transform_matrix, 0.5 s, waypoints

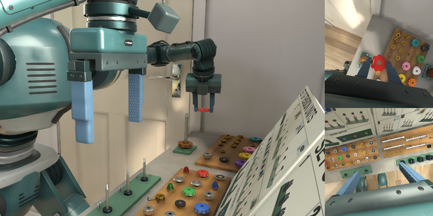R 379 -174 235, 0 0 -100, 0 -100 0, 110. L 344 421 153, -6 39 -92, 99 17 0, 42. Base. Camera 589 -485 326, -40 90 -19, 91 41 2
right matrix: 1.000 0.000 -0.001 0.379 0.000 -1.000 0.001 -0.174 -0.001 -0.001 -1.000 0.235; gripper: 0.110
left matrix: -0.155 0.986 -0.061 0.344 0.907 0.167 0.387 0.421 0.391 0.005 -0.920 0.153; gripper: 0.042
base: 0.000 0.000 0.000

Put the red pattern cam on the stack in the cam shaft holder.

right matrix: 1.000 0.000 0.000 0.379 0.000 -1.000 0.001 -0.174 0.000 -0.001 -1.000 0.235
left matrix: 0.007 1.000 -0.011 0.291 0.923 -0.002 0.384 0.391 0.384 -0.013 -0.923 0.151; gripper: 0.030
